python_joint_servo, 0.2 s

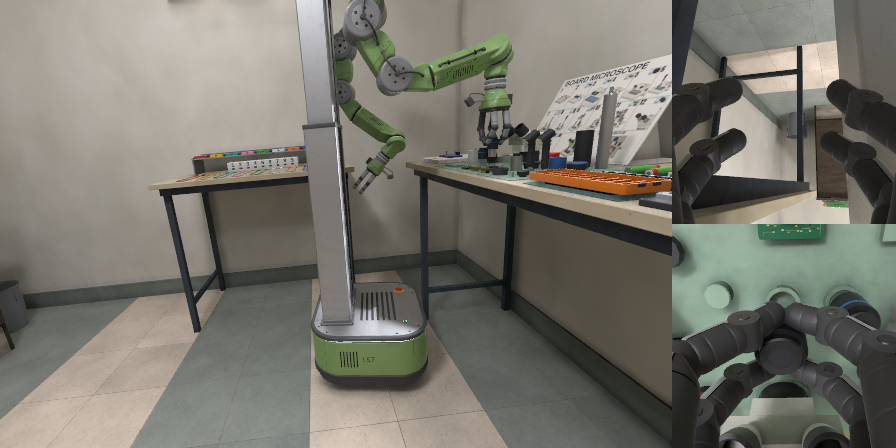R joints -7 -15 34 85 131 132 39, 428 -153 903, 0 0 -100, -17 99 0, 0, tips 20 -6 144, 18 8 145, -18 9 144, -18 -11 145. L joints -9 -48 31 69 144 115 -126, -10 203 733, -67 7 -74, -10 -99 0, 49, tips 18 33 147, 18 -33 146, -18 -33 146, -18 33 146. Torso joints 836. Base. Camera 42 -1210 943, -12 96 -26, 99 10 -8
right.servo_j([-0.130, -0.259, 0.594, 1.492, 2.292, 2.310, 0.681])
right.gripper.move(0.000)
right.move_thumb(0.020, -0.006, 0.144)
right.move_index(0.018, 0.008, 0.145)
right.move_middle(-0.018, 0.009, 0.144)
right.move_ring(-0.018, -0.011, 0.145)
left.servo_j([-0.158, -0.835, 0.536, 1.200, 2.512, 2.003, -2.191])
left.gripper.move(0.049)
left.move_thumb(0.018, 0.033, 0.147)
left.move_index(0.018, -0.033, 0.146)
left.move_middle(-0.018, -0.033, 0.146)
left.move_ring(-0.018, 0.033, 0.146)
torso.move(0.836)
base.move(0.000, 0.000, 0.000)

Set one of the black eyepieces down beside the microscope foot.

right.servo_j([-0.187, -0.320, 0.701, 1.530, 2.184, 2.461, 0.630])
right.move_thumb(0.019, 0.005, 0.138)
right.move_index(0.018, -0.014, 0.133)
right.move_middle(-0.018, -0.012, 0.133)
right.move_ring(-0.018, 0.012, 0.134)
left.servo_j([-0.157, -0.835, 0.536, 1.200, 2.512, 2.002, -2.191])
left.gripper.move(0.050)
left.move_index(0.018, -0.034, 0.147)
left.move_middle(-0.018, -0.034, 0.147)
left.move_ring(-0.018, 0.032, 0.147)
